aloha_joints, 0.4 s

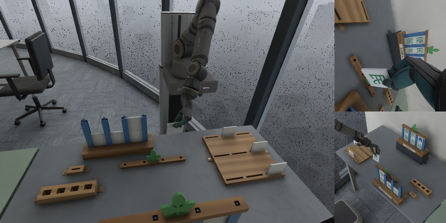R joints -24 31 -36 111 -35 10 16, 521 -135 190, -11 -54 -84, 99 2 -14, 2, tips 13 30 104, 19 43 106, 4 45 105. Torso joints 586. Base. Camera 1049 -266 625, -81 14 -57, 16 99 2
[-0.415, 0.549, -0.623, 1.940, -0.605, 0.177, 0.285, 0.02, 0.013, 0.030, 0.104, 0.019, 0.043, 0.106, 0.004, 0.045, 0.105, 0.586, 0.000, 0.000, 0.000]

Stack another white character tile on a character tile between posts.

[0.194, 0.403, -0.246, 1.863, -0.463, 0.262, -0.225, 0.00, 0.014, 0.040, 0.101, 0.017, 0.035, 0.102, 0.004, 0.042, 0.104, 0.586, 0.000, 0.000, 0.000]
